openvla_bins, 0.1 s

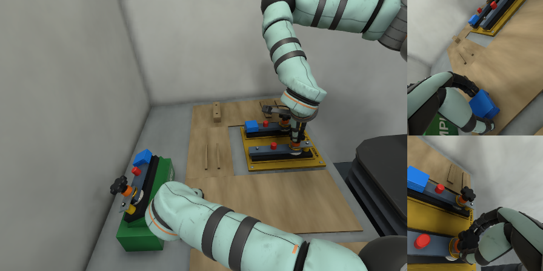R 278 -4 644, 12 79 60, 54 -56 63, 34, tips 12 16 104, 20 62 105, 5 62 105. L -13 199 534, 11 79 61, -4 61 -79, 53, tips 13 -6 105, 20 -72 105, 5 -72 105. Base. Camera 501, -11 -79 -60

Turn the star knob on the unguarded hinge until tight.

128 128 128 133 160 153 59 128 129 127 128 127 127 128 127 128 128 128 128 128 128 128 171 128 128 128 128 128 128 128 128 128 128 128 128
